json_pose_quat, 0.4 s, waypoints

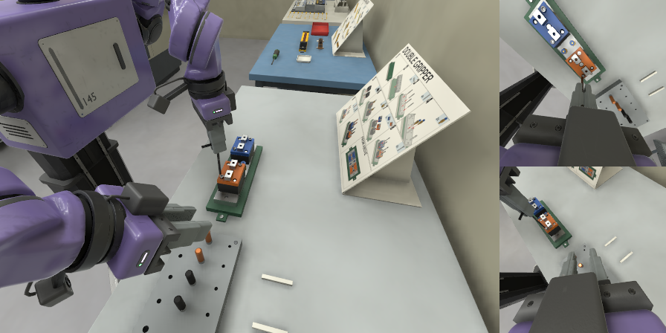R 449 -249 187, 33 63 -71, 88 -47 -1, 26. L 407 -47 169, 5 5 -100, 66 -75 0, 4. Base. Camera 580 -408 471, -20 71 -68, 96 27 0
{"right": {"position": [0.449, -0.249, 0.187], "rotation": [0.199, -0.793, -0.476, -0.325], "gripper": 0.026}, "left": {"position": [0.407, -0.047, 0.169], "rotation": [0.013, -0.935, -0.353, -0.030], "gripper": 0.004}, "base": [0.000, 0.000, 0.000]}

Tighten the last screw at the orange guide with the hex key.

{"right": {"position": [0.449, -0.249, 0.188]}, "left": {"position": [0.407, -0.046, 0.166], "rotation": [0.017, -0.859, -0.511, -0.028], "gripper": 0.000}}
